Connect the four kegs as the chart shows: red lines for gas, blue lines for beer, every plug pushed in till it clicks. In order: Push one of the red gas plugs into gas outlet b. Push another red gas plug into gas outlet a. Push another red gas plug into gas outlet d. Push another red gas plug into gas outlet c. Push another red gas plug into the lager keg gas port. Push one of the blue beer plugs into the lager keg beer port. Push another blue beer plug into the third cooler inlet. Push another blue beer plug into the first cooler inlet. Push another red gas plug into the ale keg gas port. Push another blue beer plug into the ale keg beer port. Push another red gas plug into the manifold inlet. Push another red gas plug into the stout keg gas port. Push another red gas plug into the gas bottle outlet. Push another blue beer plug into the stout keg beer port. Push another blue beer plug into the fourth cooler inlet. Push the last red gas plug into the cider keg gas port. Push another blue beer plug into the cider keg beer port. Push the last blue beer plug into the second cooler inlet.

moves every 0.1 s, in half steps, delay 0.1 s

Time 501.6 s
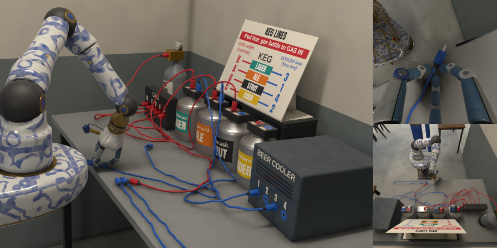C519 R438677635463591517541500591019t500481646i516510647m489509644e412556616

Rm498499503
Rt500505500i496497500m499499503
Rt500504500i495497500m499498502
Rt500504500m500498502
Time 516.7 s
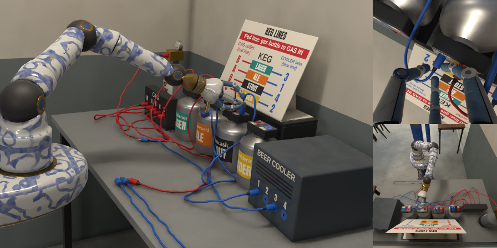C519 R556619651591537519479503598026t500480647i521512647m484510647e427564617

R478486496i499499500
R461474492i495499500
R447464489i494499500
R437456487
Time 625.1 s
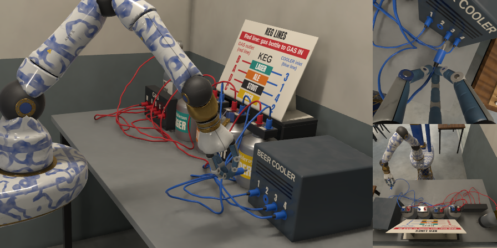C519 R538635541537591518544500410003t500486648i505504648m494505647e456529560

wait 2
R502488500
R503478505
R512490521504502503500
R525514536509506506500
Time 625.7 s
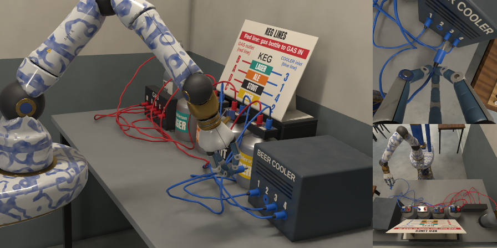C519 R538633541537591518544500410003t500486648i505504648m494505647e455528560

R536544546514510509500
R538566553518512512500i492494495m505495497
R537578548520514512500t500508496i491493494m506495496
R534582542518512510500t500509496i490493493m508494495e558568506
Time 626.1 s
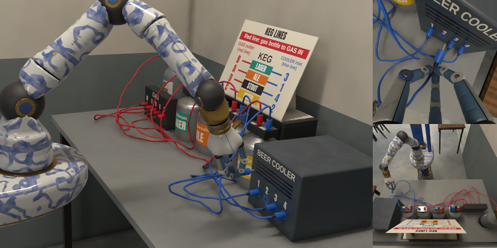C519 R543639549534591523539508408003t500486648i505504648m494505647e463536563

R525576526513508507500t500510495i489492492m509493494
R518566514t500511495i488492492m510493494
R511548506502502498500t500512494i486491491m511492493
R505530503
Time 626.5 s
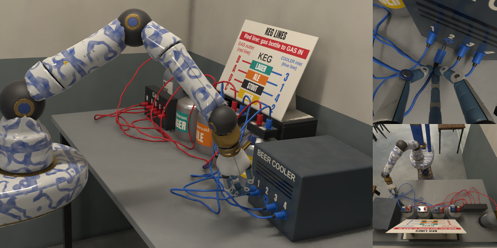C519 R550656557529591530531521407003t500486648i505504648m494505646e473548564

R502512500t500510495i488492492m509493494
R502504500500500500500t500508497i492494495m505495497
Rt500507497i493495496m504496497
R500498500
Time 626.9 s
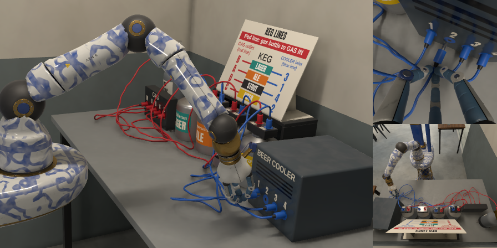C519 R551661557529591530531521407003t500486648i505504648m494505646e475551563

hold
hold
hold
R500498500
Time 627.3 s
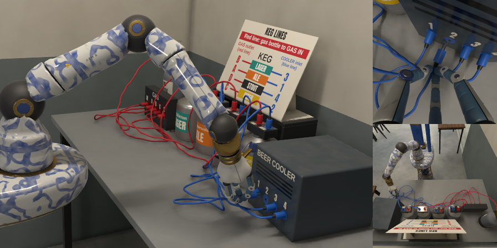C519 R551660557529591530531521407003t500486648i505504648m494505647e475551563

hold
hold
hold
R502504498
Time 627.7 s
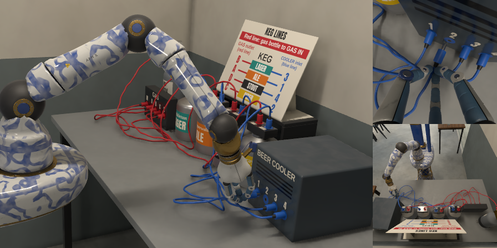C519 R551660557529591530531521407003t500486648i505504648m494505647e475551563

R505510495
R509516494500498500500
R511518494500496500500
R511514496
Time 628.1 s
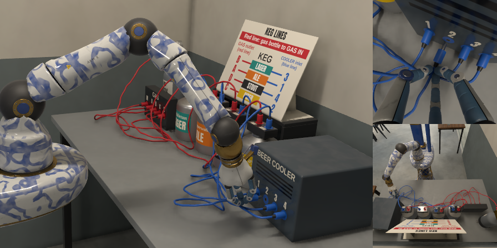C519 R552663556529591531532521408003t500486648i505504648m494505647e476553563

R508506500
R504502501
hold
hold
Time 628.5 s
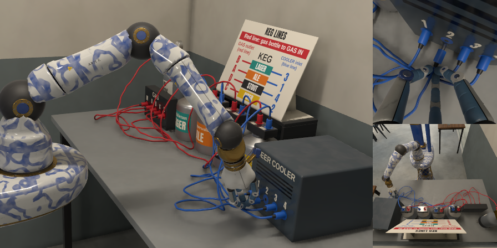C519 R554664556528591531532521408003t500486648i505504648m494505647e478555562

R500500500
hold
R502500500500498500500
R506500501500496498500
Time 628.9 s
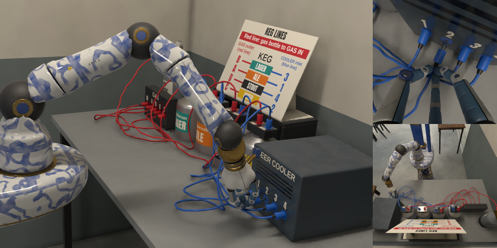C519 R554664556529591531532521408003t500486648i505504648m494505647e478555562

R510500502
R511500504
R511500504
R509500504
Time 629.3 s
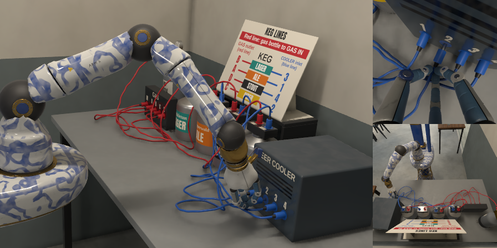C519 R556664557529590531534521408003t500486648i505504648m494505647e479556562

R505500503
hold
Ri491494495m506495497
Rt500509496i490493494m507494496
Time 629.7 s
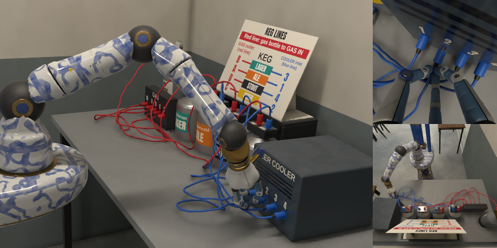C519 R556664557529591531534521408003t500486648i505504648m494505647e479557562

Rt500510496i489493493m508493495
R502500500t500511495i488492492m509493494
R504500501503502495500i487491491m510492493
R507500504504502493500t500512494m511492493
R507500506504502491500
R509500506504502491500i487491491
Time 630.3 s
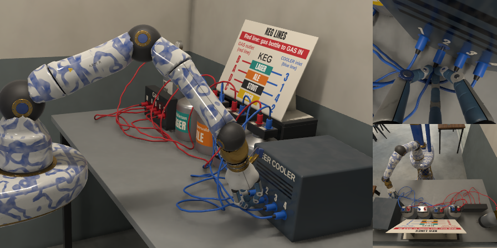C519 R557664557531589532534521408002t500487648i505504648m494505646e479557561

R509500504504502491500
R509498504504502491500
R511498506
R513500509
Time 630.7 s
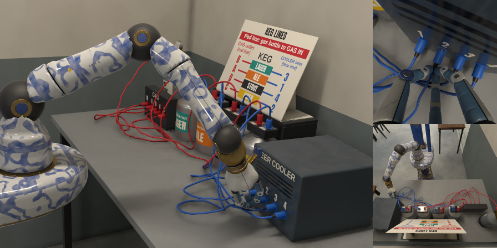C519 R558665558537586534534521409002t500487648i505504648m494505646e479555559

R514500509
R517498507
R516498509
R514500509t500510495i489492492m509493494
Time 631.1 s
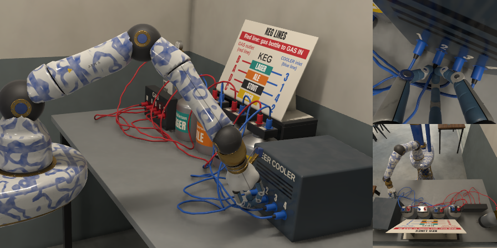C519 R559664558538586534534521409002t500487647i505505648m494505646e479556559

R516498509t500511495i488491492m510492494
R518500510i487490491m511492493
R520500510t500508497i492493495m507495496
R522500511
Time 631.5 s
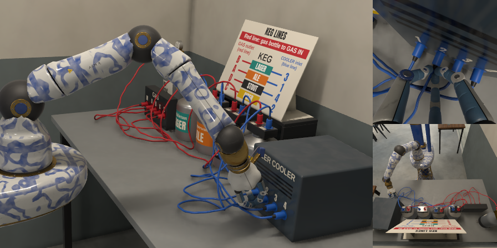C519 R560665559537586534534521409003t500487647i504505647m493505647e480557560

R522500513t500509496i492492495m509495495
R516502509t500508496i494493496
hold
hold
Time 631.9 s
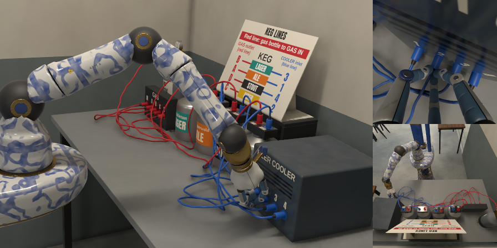C519 R562664560537586534535521409005t500487647i499505646m488504648e480558560

Ri497493497
hold
hold
R507504506
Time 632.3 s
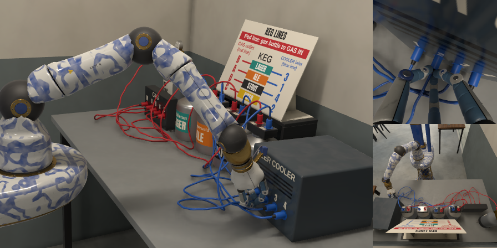C519 R562664560537586534535521409005t500487647i499505645m488504648e480558560

R501504504
R498504502
R494504501e499500506
R494504501
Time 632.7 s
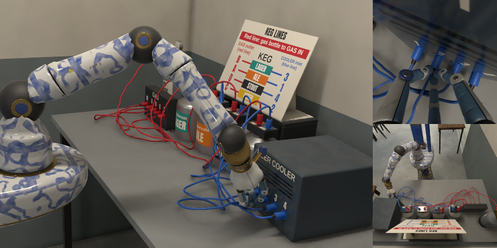C519 R562664559538586534534521409005t500487647i500505646m488504648e480557560

hold
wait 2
Rt500505497i499496497m508497495
Rt500499499i508501500m501501498
Rt500495499i514504500m496504498
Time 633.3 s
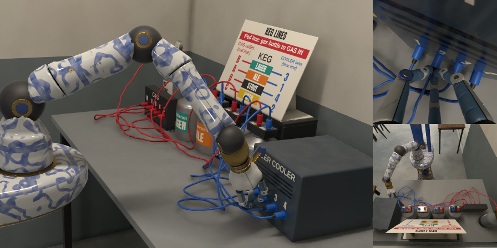C519 R561664559538586535534521409005t500487647i501505646m489505648e480557560

R498500500t500494500i515504501m494504499
Rt500495500i515504501m493504500
Ri514503502m493503501
Ri510501502m493503501
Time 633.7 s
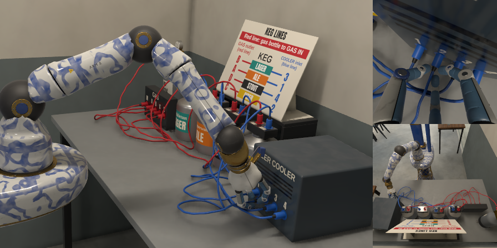C519 R561664559538586535534522409020t500481646i515510646m486509646e480557560

Ri500500501
R493488494t500501500i497499500m494502501
R488474489i496499500m494501502
R476448479
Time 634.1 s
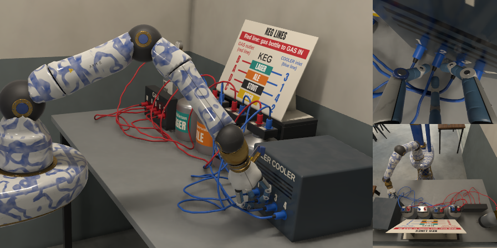C519 R560663559538586534534522409024t500481646i518510647m483510646e479556560

R466424469m498500501
R458404465m503499500
R454394466
R451390470m504499500
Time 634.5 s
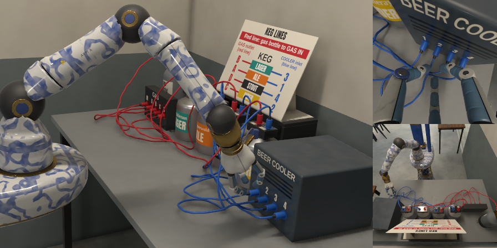C519 R553646553539586534534521408024t500481646i517509647m481510647e472544558

R451388472e431432496
R452388474
R454390476
R458402477
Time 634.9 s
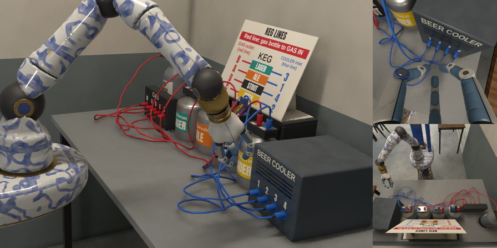C519 R543623547539585534534521408022t500481646i517509647m483510647e457529556

R463418480
R474442487
R485464493
R495482497
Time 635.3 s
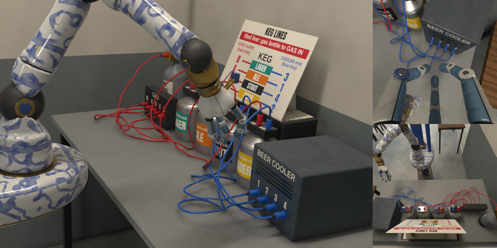C519 R536608543539586534534521408022t500481646i517509647m484510647e445520553

hold
hold
hold
hold
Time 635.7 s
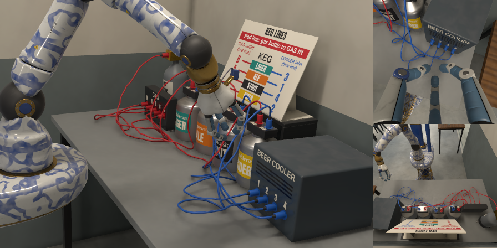C519 R536607543538586534534522408022t500481646i517509647m484510647e444520553

hold
hold
hold
hold
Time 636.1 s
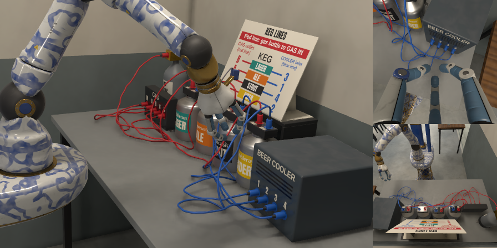C519 R536607543538586534534522408022t500481646i517509647m484510647e444520553

hold
hold
hold
hold
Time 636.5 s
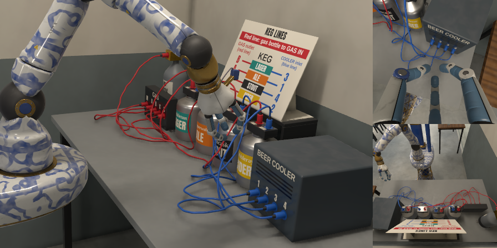C519 R536607543538586534534522408022t500481646i517509647m484510647e444520553

done
